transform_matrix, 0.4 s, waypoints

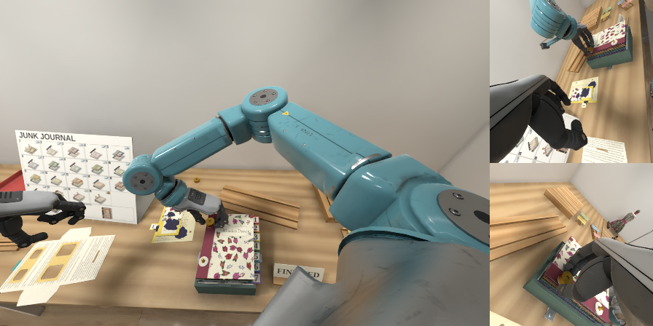R 398 -169 118, 0 0 -100, -71 -71 0, 26, tips 15 26 125, 24 67 125, 6 67 125. L 548 101 202, 0 0 -100, -1 100 0, 20, tips 17 -22 106, 17 -71 108, 6 -43 74. Base. Head -43 40. Camera 136 -58 558, 56 -52 -64, -68 -73 0
right matrix: 0.705 -0.709 0.002 0.398 -0.709 -0.705 -0.001 -0.169 0.003 -0.001 -1.000 0.118; gripper: 0.026; thumb: 0.015 0.026 0.125; index: 0.024 0.067 0.125; middle: 0.006 0.067 0.125
left matrix: -1.000 -0.008 -0.001 0.548 -0.008 1.000 0.001 0.101 0.001 0.001 -1.000 0.202; gripper: 0.020; thumb: 0.017 -0.022 0.106; index: 0.017 -0.071 0.108; middle: 0.006 -0.043 0.074
base: 0.000 0.000 0.000
head: -0.750 0.701

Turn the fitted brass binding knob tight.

right matrix: 0.331 -0.944 0.001 0.398 -0.944 -0.331 -0.002 -0.170 0.003 -0.001 -1.000 0.118; gripper: 0.018; thumb: 0.015 0.033 0.124; index: 0.024 0.065 0.124; middle: 0.006 0.063 0.125
left matrix: -1.000 -0.008 -0.001 0.548 -0.008 1.000 0.001 0.102 0.001 0.001 -1.000 0.202; thumb: 0.017 -0.022 0.107; middle: 0.006 -0.044 0.074
head: -0.749 0.701
